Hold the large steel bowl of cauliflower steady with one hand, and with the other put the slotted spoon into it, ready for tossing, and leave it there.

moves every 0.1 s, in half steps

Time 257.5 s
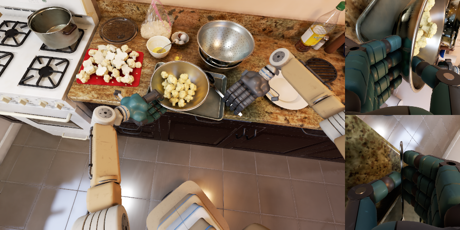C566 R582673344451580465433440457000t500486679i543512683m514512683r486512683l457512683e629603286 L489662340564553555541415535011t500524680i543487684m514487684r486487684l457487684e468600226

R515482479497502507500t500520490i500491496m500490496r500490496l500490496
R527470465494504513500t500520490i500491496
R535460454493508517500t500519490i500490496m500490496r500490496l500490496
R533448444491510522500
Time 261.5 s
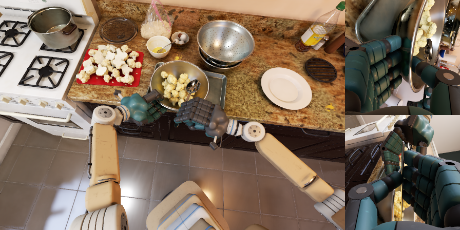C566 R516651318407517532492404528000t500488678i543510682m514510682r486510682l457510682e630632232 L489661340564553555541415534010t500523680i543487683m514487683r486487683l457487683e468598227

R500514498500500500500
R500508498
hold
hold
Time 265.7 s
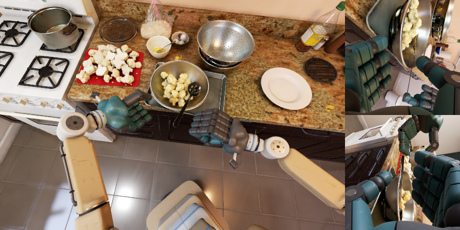C566 R530646302407517531492404528040t500466680i543531683m514531683r486531683l457531683e646621219 L476645327565553555540415534050t500540680i543464684m514464684r486464684l457464684e464614213

hold
hold
hold
hold
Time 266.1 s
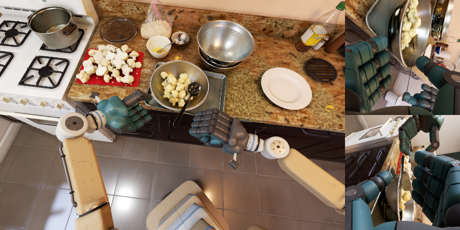C566 R530646302407517531492404528040t500466680i543531683m514531683r486531683l457531683e646621219 L476644327565553555540415534050t500540680i543464684m514464684r486464684l457464684e464615213

hold
hold
hold
hold
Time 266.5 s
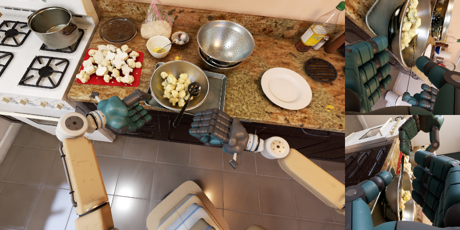C566 R530646302407517531492404528040t500466680i543531683m514531683r486531683l457531683e646621219 L476644327565553555540415534050t500540680i543464684m514464684r486464684l457464684e464615213

done
